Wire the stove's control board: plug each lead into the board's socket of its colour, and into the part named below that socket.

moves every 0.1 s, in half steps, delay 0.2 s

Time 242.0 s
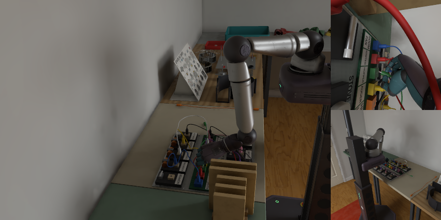C527 R525708527451569553420490440002t517534606i518557609m506545565r490543557l478541552e561586530

hold
R498500507
R495502514
R494506516
R497506511
R500504506
hold
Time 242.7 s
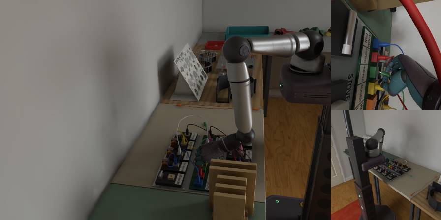C527 R524709529451569553420490440002t517534606i518557609m506545565r490543557l478541552e561586530

hold
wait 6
R502502500
R502504500
R501506498
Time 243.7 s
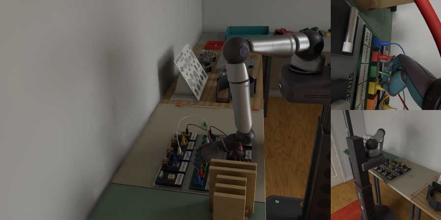C527 R524709529451569553420490440002t517534606i518557609m506545565r490543557l478541552e560587531

R503504497
hold
R504502499i501493496
Rt501505498i501492496m500500499
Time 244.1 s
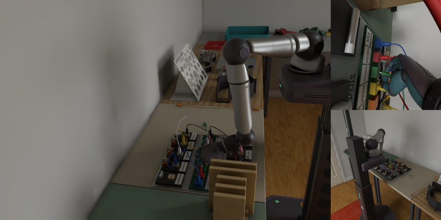C527 R524710529451569553420490440002t517534606i518557609m506545565r490543557l478541552e560588530

Rt502506497r500500499l500501499
Rt502507497i502491495m500500498
Rt502508496i502490494
hold
hold
